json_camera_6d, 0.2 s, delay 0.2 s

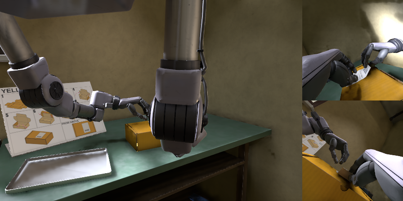R 52 90 866, -26 39 88, -23 -91 34, 0, tips 15 40 123, 21 51 125, 5 52 125, -11 48 121, -28 48 110. L -21 72 897, 66 75 10, -72 66 -19, 5, tips 15 -37 124, 21 -56 125, 5 -57 125, -12 -57 122, -30 -58 109. Base. Camera 1109, -3 -99 -17
{"right": {"position": [0.052, 0.090, 0.866], "rotation": [-0.940, 0.113, -0.323, -0.226, -0.913, 0.339], "gripper": 0.000, "thumb": [0.015, 0.040, 0.123], "index": [0.021, 0.051, 0.125], "middle": [0.005, 0.052, 0.125], "ring": [-0.011, 0.048, 0.121], "little": [-0.028, 0.048, 0.110]}, "left": {"position": [-0.021, 0.072, 0.897], "rotation": [0.214, -0.052, -0.975, -0.724, 0.662, -0.195], "gripper": 0.005, "thumb": [0.015, -0.037, 0.124], "index": [0.021, -0.056, 0.125], "middle": [0.005, -0.057, 0.125], "ring": [-0.012, -0.057, 0.122], "little": [-0.030, -0.058, 0.109]}, "base": [0.000, 0.000, 0.000]}

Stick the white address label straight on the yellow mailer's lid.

{"right": {"position": [0.052, 0.090, 0.866], "rotation": [-0.930, 0.116, -0.348, -0.239, -0.912, 0.334], "gripper": 0.000, "thumb": [0.017, 0.049, 0.120], "index": [0.020, 0.043, 0.122], "middle": [0.005, 0.049, 0.124], "ring": [-0.011, 0.047, 0.121], "little": [-0.028, 0.048, 0.110]}, "left": {"position": [0.016, 0.080, 0.923], "rotation": [0.214, -0.050, -0.975, -0.725, 0.661, -0.194], "gripper": 0.004, "thumb": [0.015, -0.037, 0.124], "index": [0.021, -0.056, 0.125], "middle": [0.005, -0.057, 0.125], "ring": [-0.011, -0.057, 0.122], "little": [-0.030, -0.058, 0.109]}, "base": [0.000, 0.000, 0.000]}
